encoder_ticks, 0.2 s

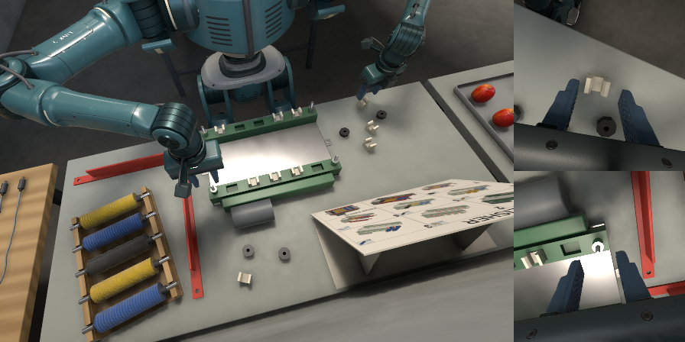R joints 99 48 -101 115 -87 84 -113, 406 -181 965, 0 -1 -100, -1 -100 1, 38. L joints 91 105 -114 141 79 -83 -133, 191 361 884, -16 -3 -99, -17 99 0, 46. Torso joints 401. Base. Camera 690 -85 1491, -46 5 -89, 23 97 -7
3170,2592,900,3362,1061,3002,765,38,3085,3244,751,3656,2945,1108,535,46,401,0,0,2048

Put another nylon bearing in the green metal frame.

3170,2592,899,3362,1061,3002,765,38,3078,3232,740,3646,2936,1125,544,46,401,0,0,2048
